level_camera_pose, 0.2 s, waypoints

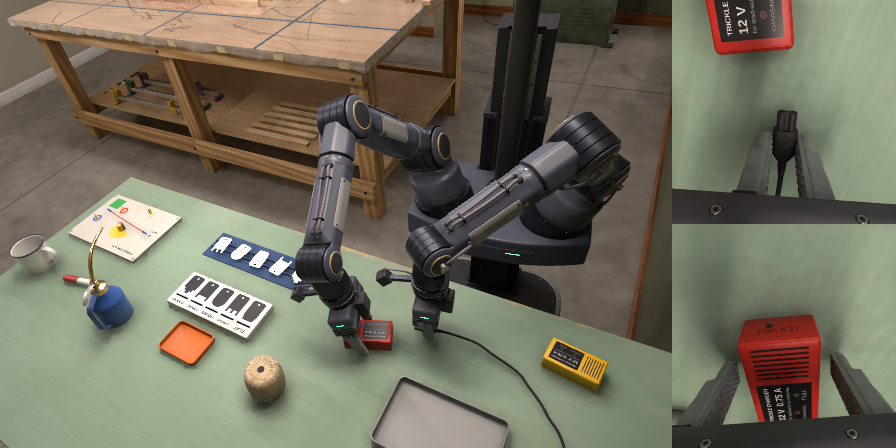R -49 842 579, 29 96 -4, 14 0 99, 77. L 86 831 573, 0 100 0, 31 0 95, 19. Camera 1667, -9 67 74, 99 13 0
R488711395529596496514500599077 L521708393500600500531500595019

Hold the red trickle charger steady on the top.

R488710395529596496514500599082 L521708393500600500531501595000
